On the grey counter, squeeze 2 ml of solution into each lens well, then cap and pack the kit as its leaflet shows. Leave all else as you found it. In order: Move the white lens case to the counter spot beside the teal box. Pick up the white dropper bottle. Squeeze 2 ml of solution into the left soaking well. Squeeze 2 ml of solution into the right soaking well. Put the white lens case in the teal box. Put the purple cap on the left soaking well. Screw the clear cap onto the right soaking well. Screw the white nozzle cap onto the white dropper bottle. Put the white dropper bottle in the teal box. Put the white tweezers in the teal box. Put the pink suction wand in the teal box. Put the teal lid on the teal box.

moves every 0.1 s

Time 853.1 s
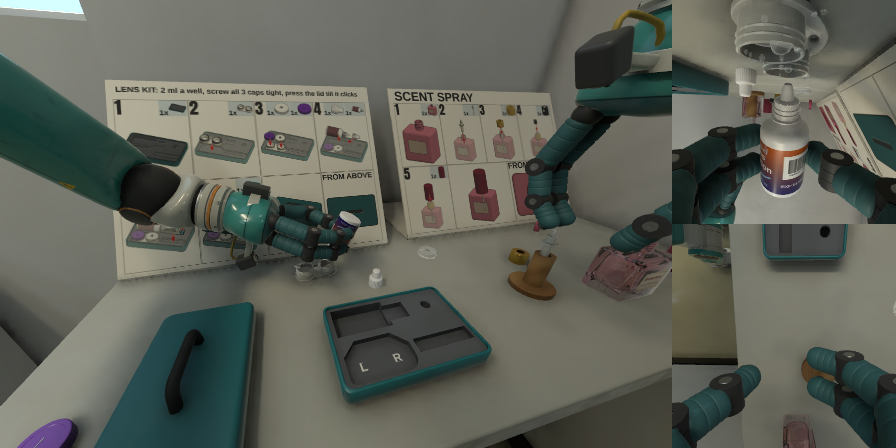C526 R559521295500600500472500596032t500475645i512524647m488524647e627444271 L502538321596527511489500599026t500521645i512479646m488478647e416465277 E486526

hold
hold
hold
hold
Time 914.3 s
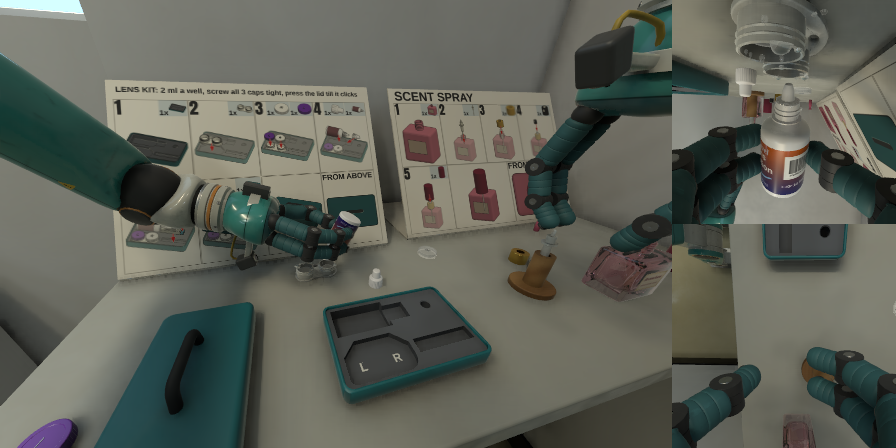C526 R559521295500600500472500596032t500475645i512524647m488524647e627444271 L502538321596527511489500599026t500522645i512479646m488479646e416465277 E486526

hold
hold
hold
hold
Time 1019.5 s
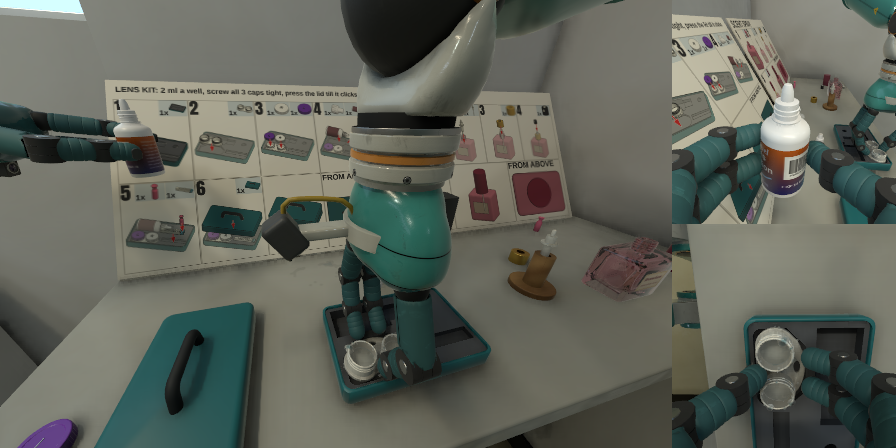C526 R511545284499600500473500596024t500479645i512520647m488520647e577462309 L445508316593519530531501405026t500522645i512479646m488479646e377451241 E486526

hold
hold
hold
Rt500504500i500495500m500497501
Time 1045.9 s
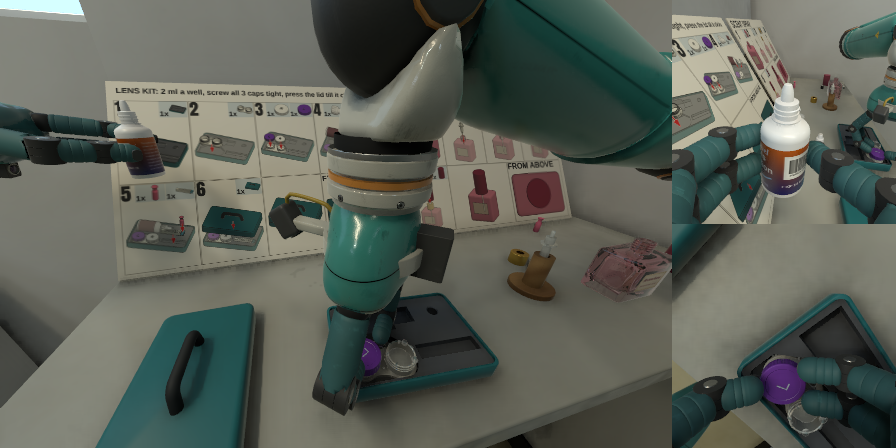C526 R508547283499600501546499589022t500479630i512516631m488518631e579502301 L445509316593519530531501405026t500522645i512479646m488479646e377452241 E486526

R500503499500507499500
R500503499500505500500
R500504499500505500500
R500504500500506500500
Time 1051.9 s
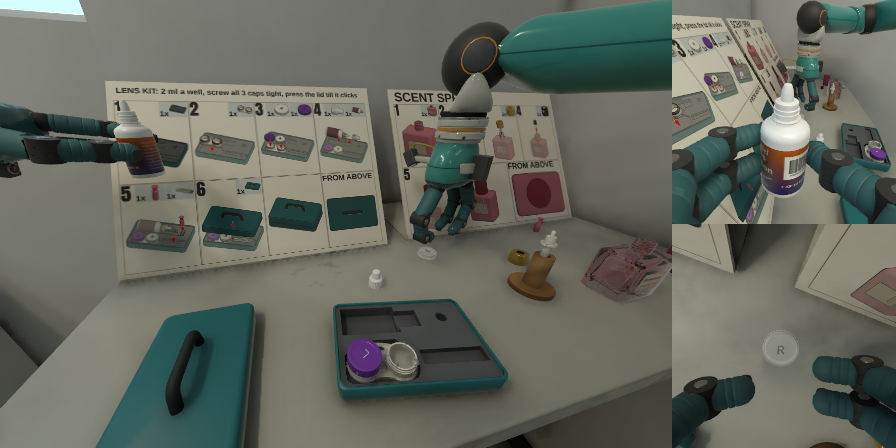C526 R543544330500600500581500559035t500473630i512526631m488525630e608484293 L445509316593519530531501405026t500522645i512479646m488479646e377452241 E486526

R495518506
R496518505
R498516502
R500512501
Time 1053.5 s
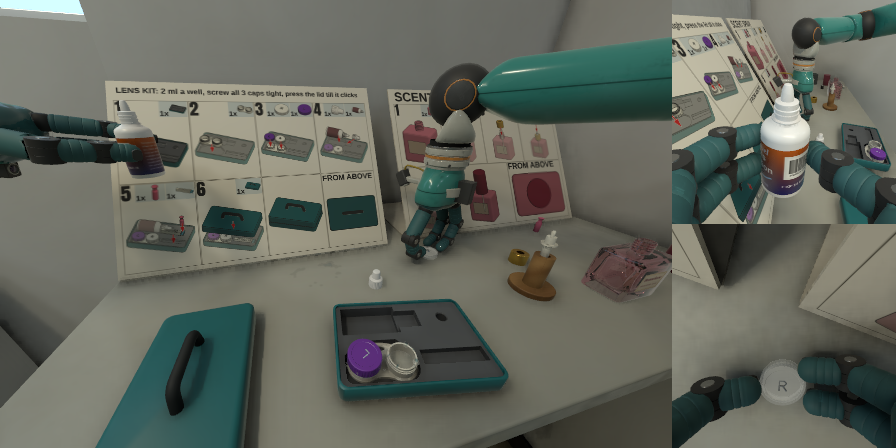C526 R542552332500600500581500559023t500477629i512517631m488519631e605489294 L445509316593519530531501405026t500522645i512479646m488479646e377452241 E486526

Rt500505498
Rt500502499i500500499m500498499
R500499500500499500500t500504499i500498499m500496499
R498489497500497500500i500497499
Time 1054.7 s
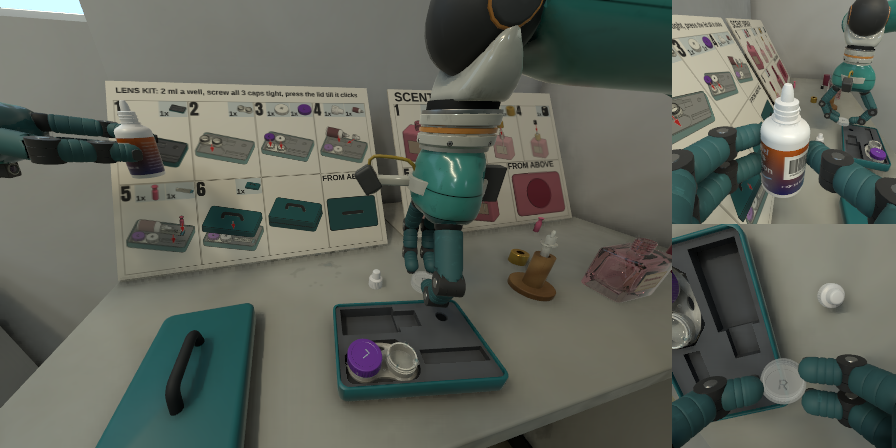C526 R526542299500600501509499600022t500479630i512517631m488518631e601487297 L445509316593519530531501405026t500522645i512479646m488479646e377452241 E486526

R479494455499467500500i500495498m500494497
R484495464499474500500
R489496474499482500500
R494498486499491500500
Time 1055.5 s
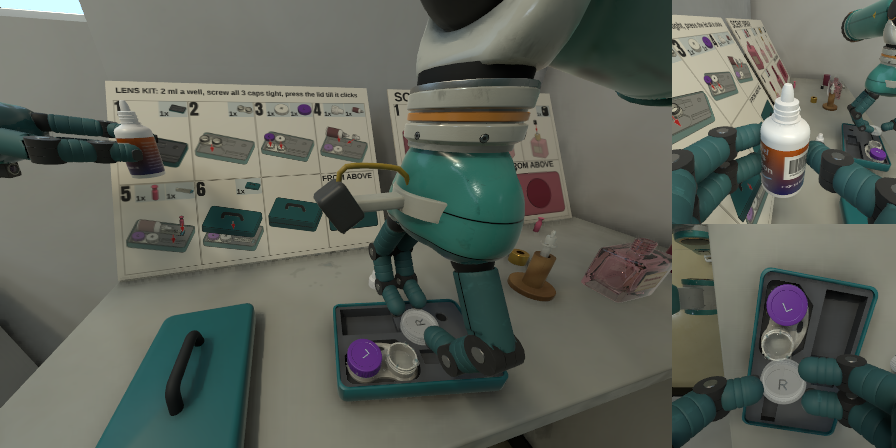C526 R519540284500600500474500596022t500479630i512517631m488518631e591490301 L445509316593519530531501405026t500522645i512479646m488479646e377452241 E486526

hold
hold
R495506497
R491511495
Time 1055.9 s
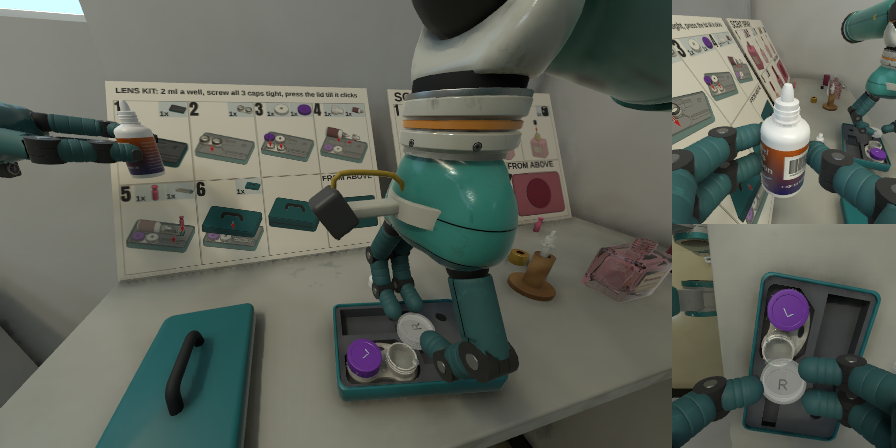C526 R518542284500600500474500597022t500479630i512517631m488518631e590491301 L445509316593519530531501405026t500522645i512479646m488479646e377452241 E486526

R491513495500499500500
R495511497
R498507498
hold
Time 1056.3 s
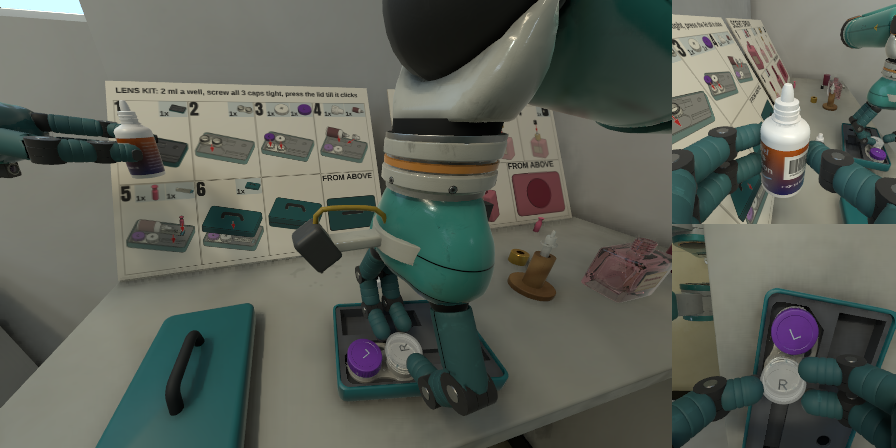C526 R516545282500600500473500596022t500479630i512517631m488518631e588494301 L445509316593519530531501405026t500522645i512479646m488479646e377452241 E486526

hold
hold
hold
R500501501
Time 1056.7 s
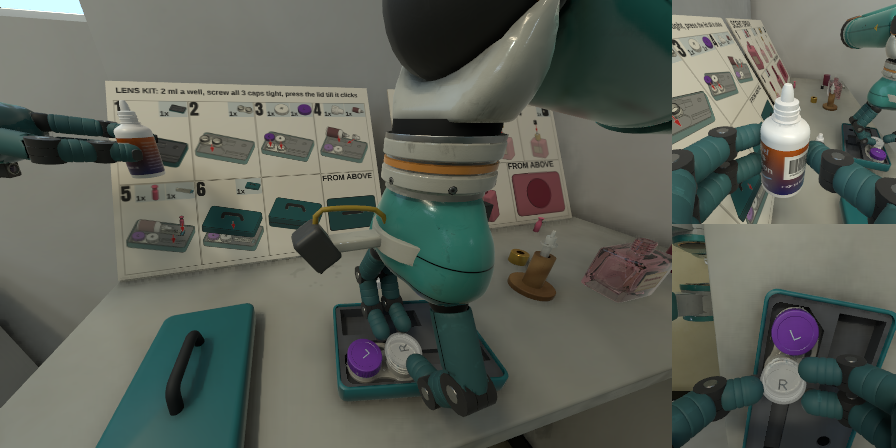C526 R516545282500600500473500596022t500479630i512517631m488518631e588494301 L445509316593519530531501405026t500522645i512479646m488479646e377452241 E486526

R500502501
R500503500
R500503500
R500502500
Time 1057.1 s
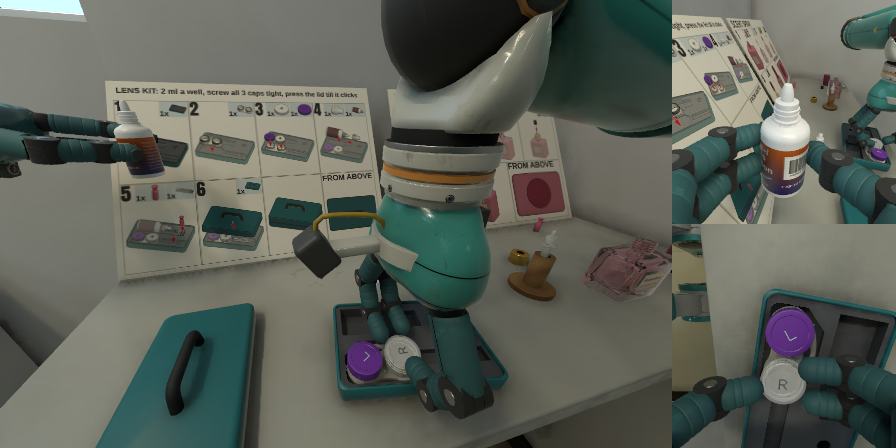C526 R516547283500600500473500596022t500479630i512517631m488518631e588495301 L445509316593519530531501405026t500522645i512479646m488479646e377452241 E486526

R500502500
R500503500
R500503500
R500500500
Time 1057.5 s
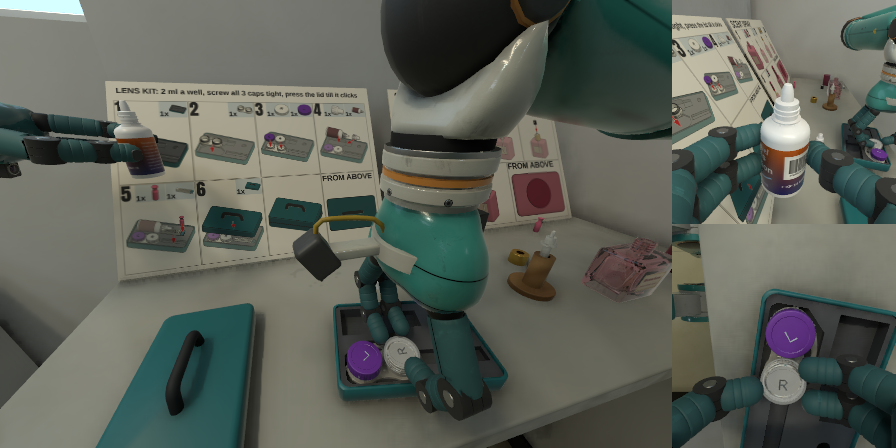C526 R516547283500600500473500596022t500479629i512517631m488518631e588495301 L445509316593519530531501405026t500522645i512479646m488479646e377452241 E486526

hold
hold
hold
hold
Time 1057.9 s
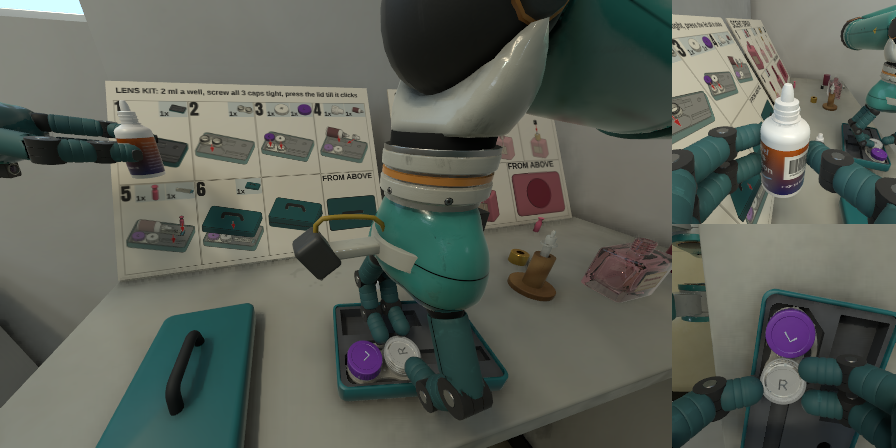C526 R516547283500600500473500596022t500478629i512517631m488518631e588495301 L445509316593519530531501405026t500522645i512479646m488479646e377452241 E486526

hold
hold
R501500500500520500500t500507497i500495497m500493496
R501500500500539500500t500509497i500493497m500491496
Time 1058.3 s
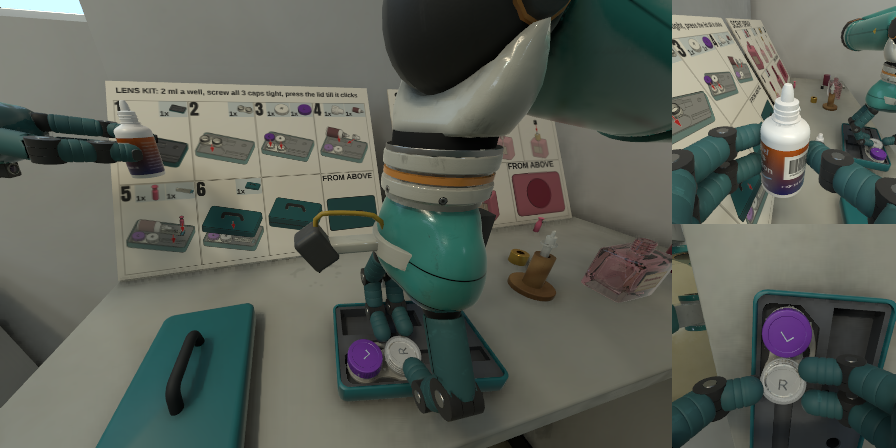C526 R516547283500600500492500600022t500478629i512517631m488518631e588496300 L445509316593519530531501405026t500522645i512479646m488479646e377452241 E486526

R501500499500547500500t500509496i500493496
R500500499500547500500t500510496
R500500500500547499500
R500500500500544499500
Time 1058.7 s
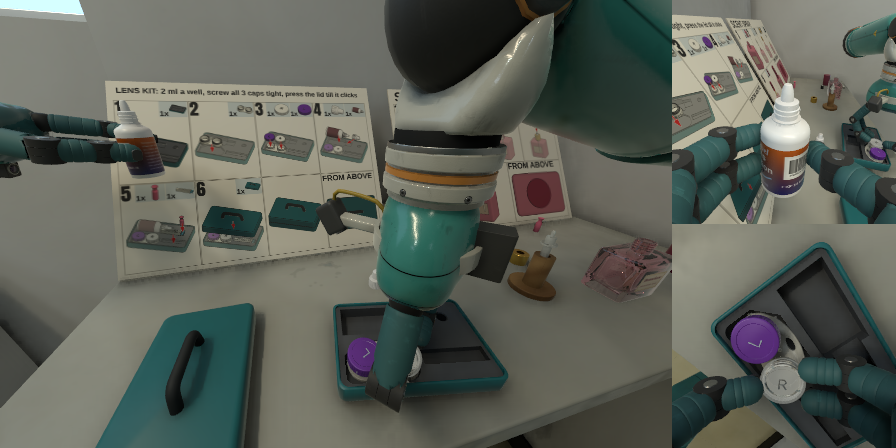C526 R516547283500600500557500582022t500479630i512517631m488518631e588501298 L445509316593519530531501405026t500522645i512479646m488479646e377452241 E486526

R500500500501528500500
hold
hold
R500501500
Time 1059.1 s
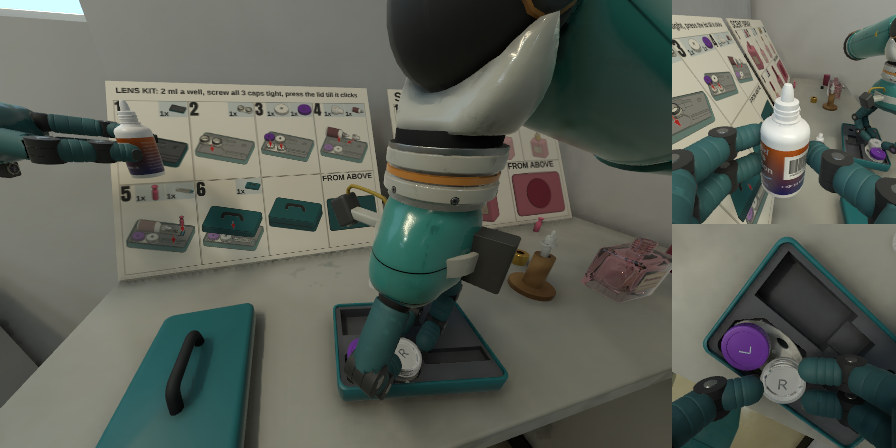C526 R516547283500600500570500571022t500479630i512517631m488518631e588504297 L445509316593519530531501405026t500522645i512479646m488479646e377452241 E486526

Rt500509496i500493497
Rt500504498i500497499m500496498
Rt500499500i500501500m500501500
Rt500498500i500502500m500502500
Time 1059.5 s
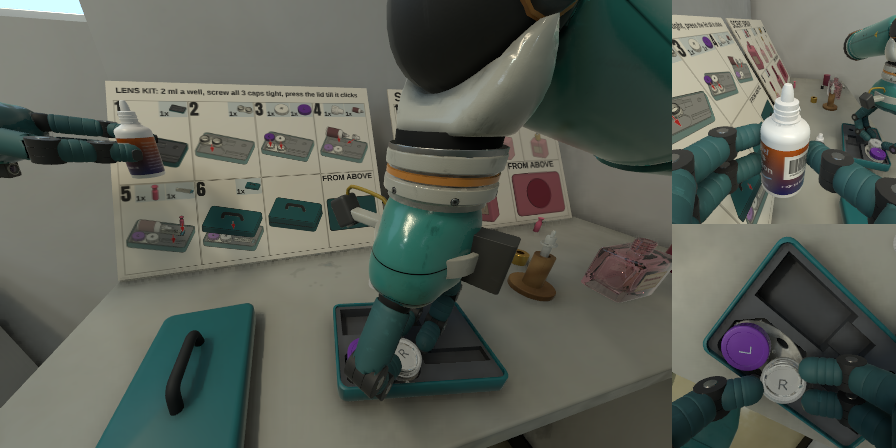C526 R516547283500600500570500571022t500479630i512517631m488518631e588504297 L445509316593519530531501405026t500522645i512479646m488479646e377452241 E486526

Rt500496500i500503500m500503500
Rt500497500i500505500m500504500
Rt500499500
hold
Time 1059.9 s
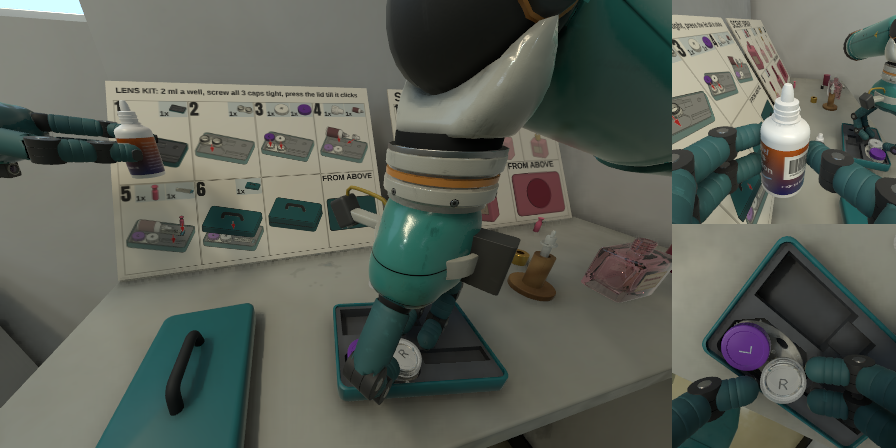C526 R516547283500600501570500571029t500475630i512521631m488522631e588504297 L445509316593519530531501405026t500522645i512479646m488479646e377452241 E486526

Rt500501500
R500500500500486500500
R500500500500467500500
R500500500500456500500e500484507
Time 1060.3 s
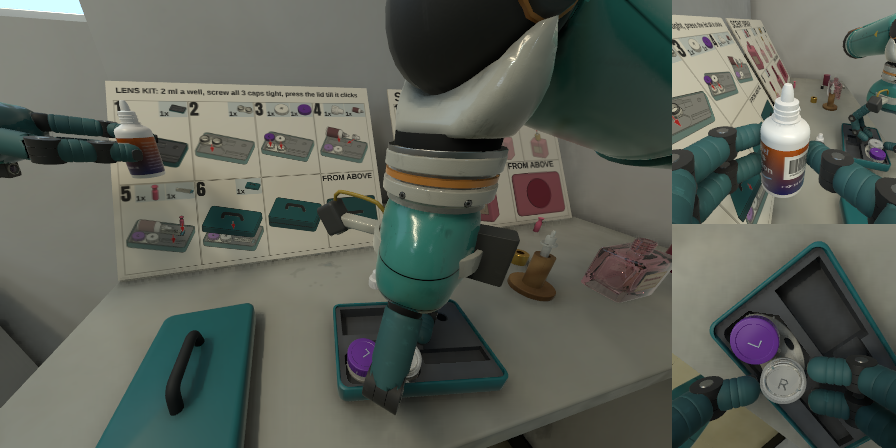C526 R516547283500600501545500589029t500476630i512522631m488523631e588502298 L445509316593519530531501405026t500522645i512479646m488479646e377452241 E486526

R500500501500453500500
R499500500499453500500
R499500500499453500500
R500499500500467500500
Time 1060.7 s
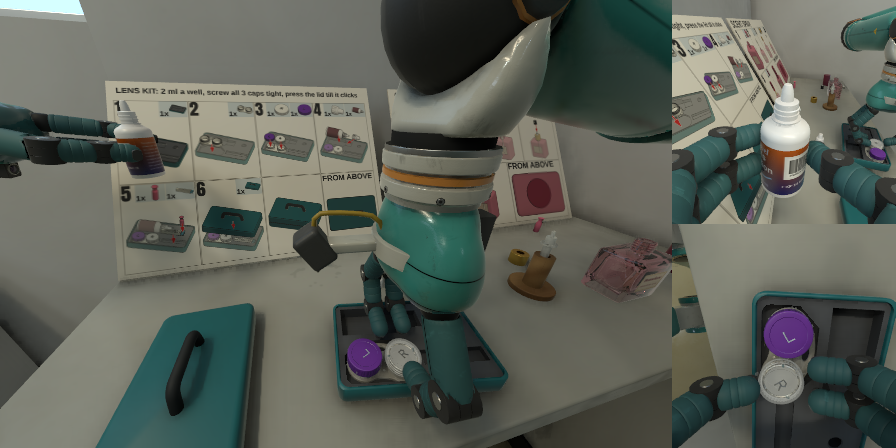C526 R516547283500600500480500598029t500476630i512522631m488523631e588496300 L445509316593519530531501405026t500522645i512479646m488479646e377452241 E486526

R500500500500486500500
R500500500
hold
hold
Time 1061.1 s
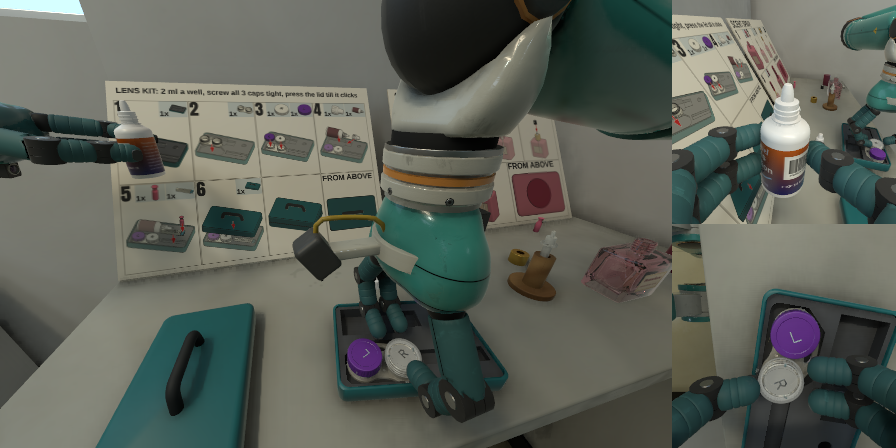C526 R516547283500600500474500596029t500476630i512522631m488523631e588495301 L445509316593519530531501405026t500522645i512479646m488479646e377452241 E486526

Rt500505500i500495500m500494500
hold
Rt500505500i500495500
Rt500501500i500495500
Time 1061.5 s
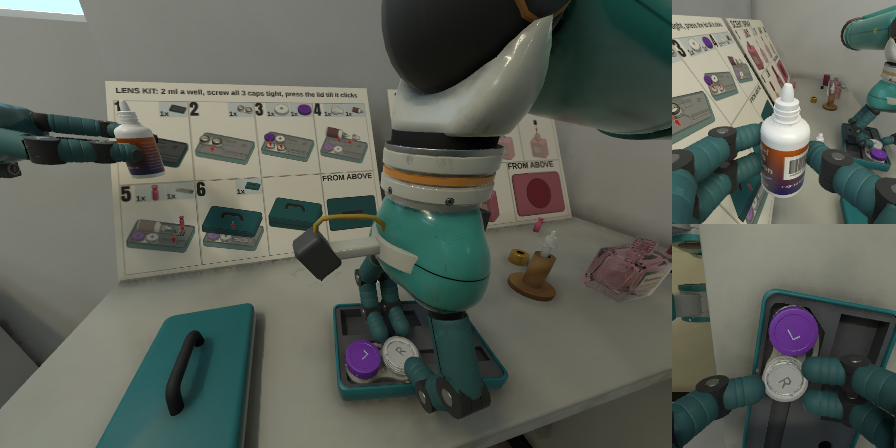C526 R516547283500600500474500596022t500480630i512519631m488519632e588495301 L445509316593519530531501405026t500522645i512479646m488479646e377452241 E486526

R500500500500507500500t500501498i500498499m500497498
R500501500500525500500t500504496i500495497m500494496
R500501500500540500500t500506496i500495497
R501500500500546500500 Li500508498
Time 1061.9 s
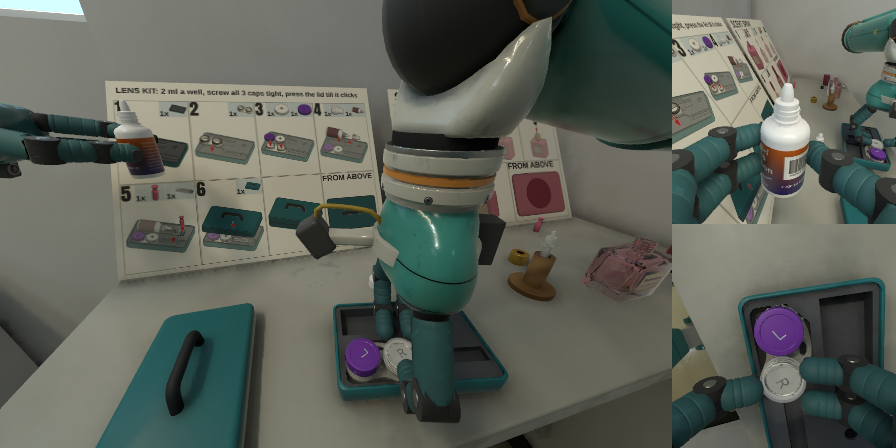C526 R516547283500600500514500599022t500478629i512518630m488518631e588498300 L445509316593519530531501405026t500522645i512479646m488479646e377452241 E486526

R501500500500547500500t500508496m500494497
R501500499500548500500t500509496i500494497m500493497e499511495
R500500500500540499500t500509495
R500500500500522499500t500510495i500493497m500492497
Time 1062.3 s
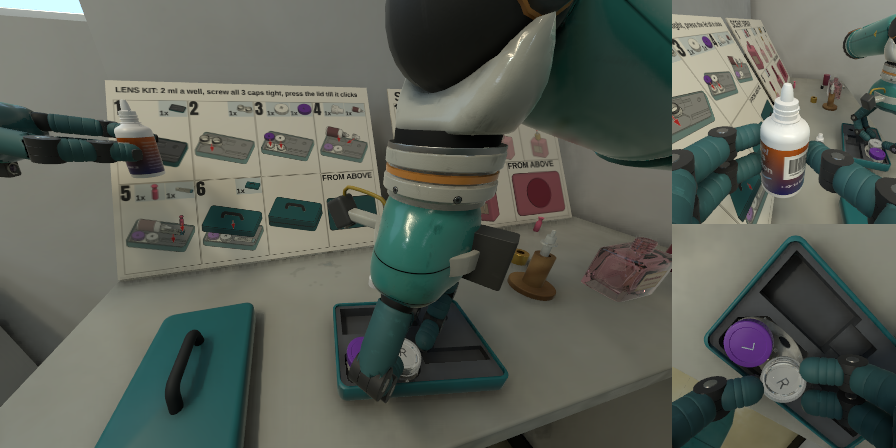C526 R516547283500600500569500572022t500479630i512518631m488518631e588502298 L445509316593519530531501405026t500522645i512479646m488479646e377451241 E486526

hold
Rt500508497i500494498m500493498
Rt500507497i500495498m500494498
Rt500506497i500496498m500495498
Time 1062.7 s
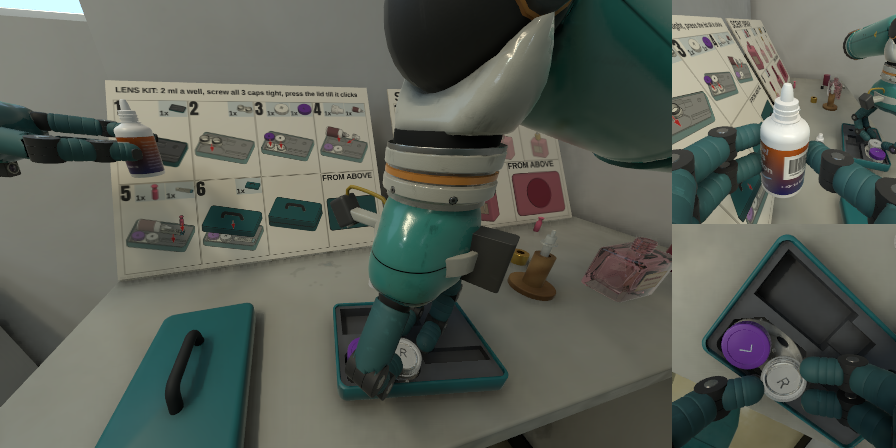C526 R516547283501600500570500571022t500479630i512518631m488518631e588503297 L445509316593519530531501405026t500522645i512479646m488479646e377451241 E486526

Rt500502499i500498499m500498499
Rt500499500i500501500m500501500
Rt500498500i500502500m500502500
Rt500496500i500504500m500504500
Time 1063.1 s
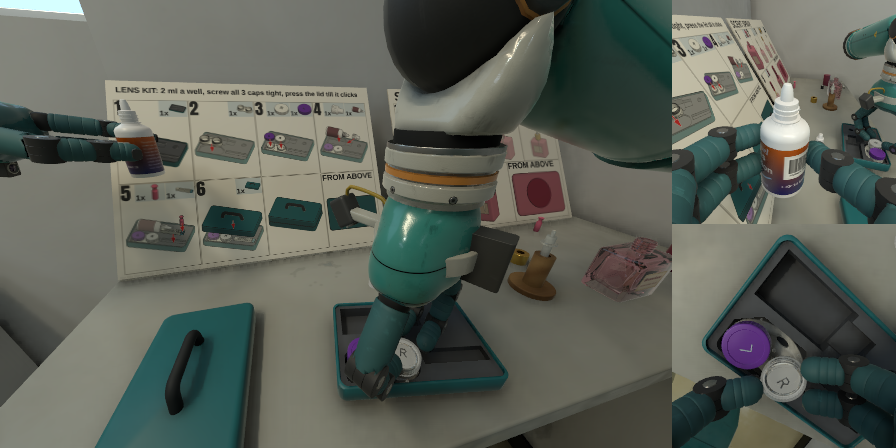C526 R516547282501600500570500571024t500478630i512519631m488519631e588503297 L445509316593519530531501405026t500522645i512479646m488479646e377451241 E486526

Rt500498500i500504500
hold
Rm500501499
R500500500500498500500
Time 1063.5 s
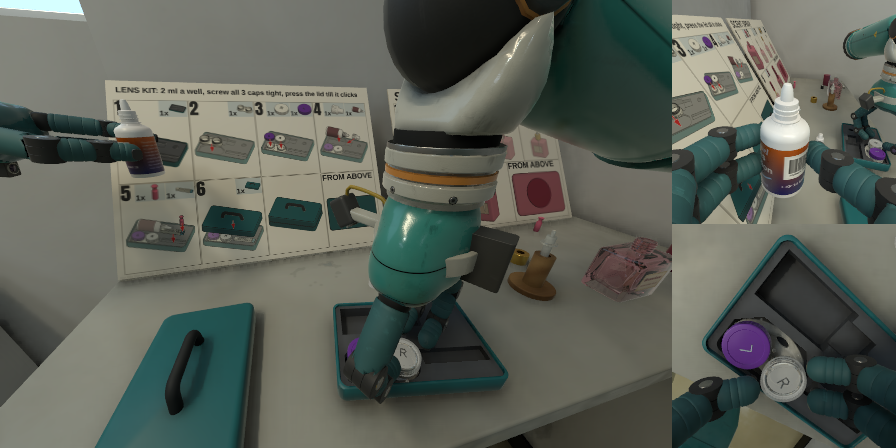C526 R516547282501600500570500572029t500476630i512522631m488522631e588503297 L445509316593519530531501405026t500522645i512479646m488479646e377451241 E486526

R500500500500483500500
R500500500500465501500
R499500501500455501500
R499500501500453500500
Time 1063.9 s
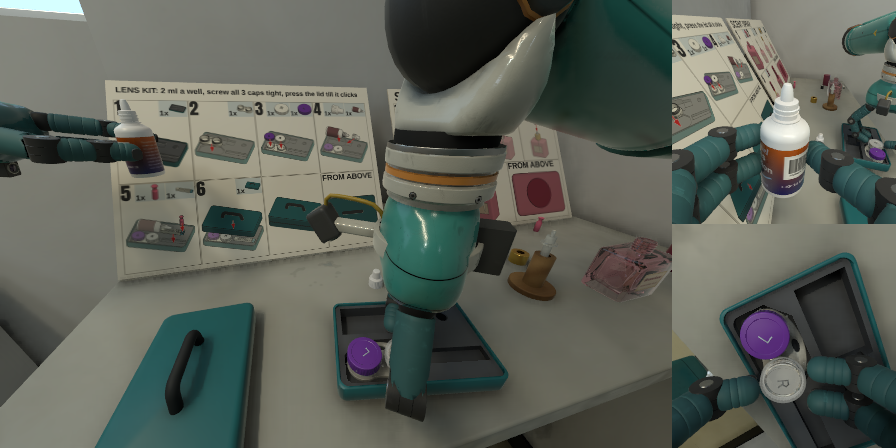C526 R516547283500600500534500594029t500476630i512522631m488522631e588500299 L445509316593519530531501405026t500522645i512479646m488479646e377451241 E486526

R499500500500453500500
R500500500500455500500
R500500500500470500500
hold
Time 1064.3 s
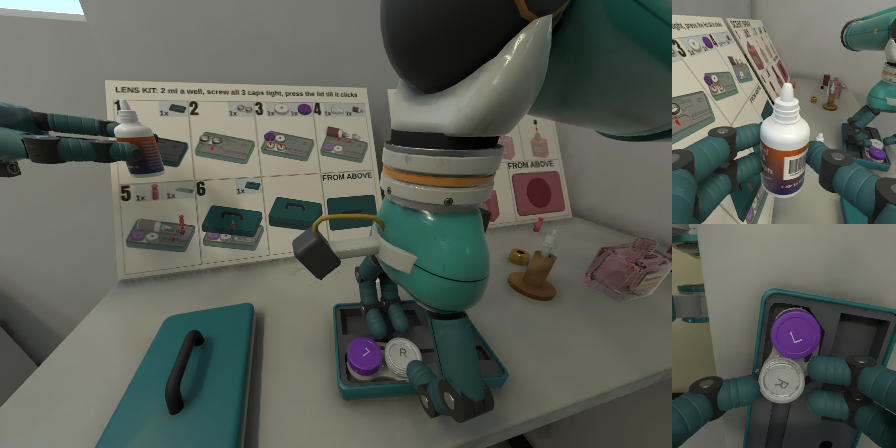C526 R516547283501600500475500597029t500476630i512522631m488522631e587496301 L445509316593519530531501405026t500522645i512479646m488479646e377451241 E486526

hold
hold
Rt500505500i500495500m500496500
Rt500506500m500495500
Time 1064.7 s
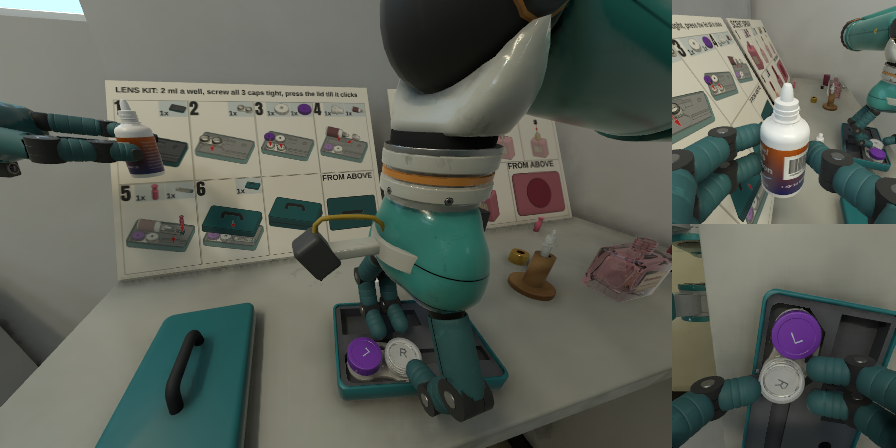C526 R516547283500600500474500596025t500478630i512520631m488521631e587496301 L445509316593519530531501405026t500522645i512479646m488479646e377451241 E486526

Ri500494500m500495500
Rt500501500i500494500m500495500
R500500500t500502498i500497498m500498499
Rt500505496i500494496m500495497
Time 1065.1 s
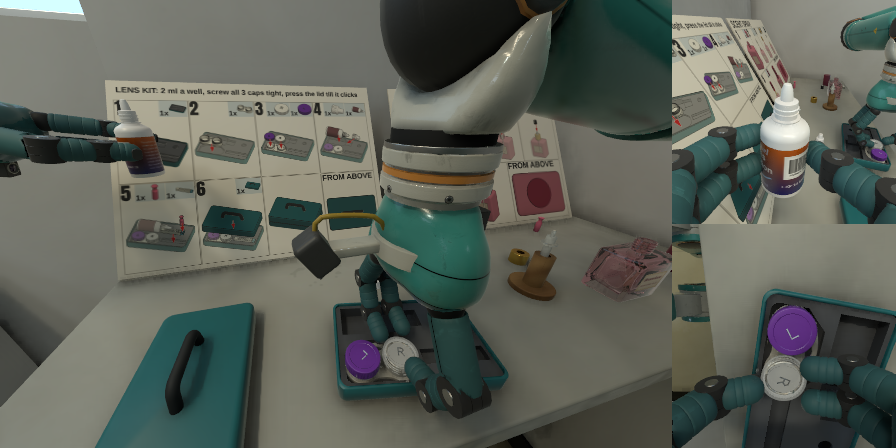C526 R516547283500600500474500596022t500479630i512518632m488518631e587495301 L445509316593519530531501405026t500522645i512479646m488479646e377451241 E486526

R500501500500503500500t500509494i500493495m500494496
R500500500500519500500e501501499
R501500500500537500500t500510495i500492496m500493497
R501500500500546500500
